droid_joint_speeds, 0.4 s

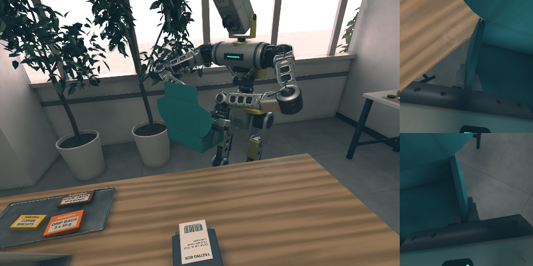R joints 65 47 -98 126 -149 77 89, 401 -151 84, 49 0 -87, 0 -100 -1, 9. L joints 66 33 -97 120 -145 84 92, 401 84 83, 46 1 -89, 0 -100 -1, 9. Torso joints 468. Base. Camera 1026 612 584, -63 -61 -48, -67 74 -6

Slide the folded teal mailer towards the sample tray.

[0.00, -0.01, 0.00, 0.00, 0.00, 0.00, 0.00, 1.00, 0.00, 0.00, -0.01, 0.00, -0.01, 0.02, 0.00, 1.00, 0.000, -0.068, 0.003, -0.318]
